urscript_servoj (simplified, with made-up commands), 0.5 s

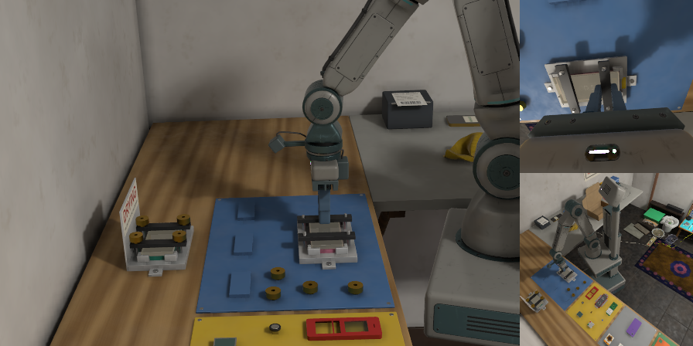R joints -1 9 9 136 -2 35 -6, 384 52 848, 1 0 -100, 30 -95 0, 17. Torso joints 416. Camera 39 1336 1484, 32 -87 -38, -94 -33 -5
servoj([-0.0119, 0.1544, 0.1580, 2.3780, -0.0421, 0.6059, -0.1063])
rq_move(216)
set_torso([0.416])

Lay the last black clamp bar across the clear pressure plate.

servoj([-0.0128, 0.1586, 0.1577, 2.3797, -0.0438, 0.5996, -0.1041])
rq_move(193)
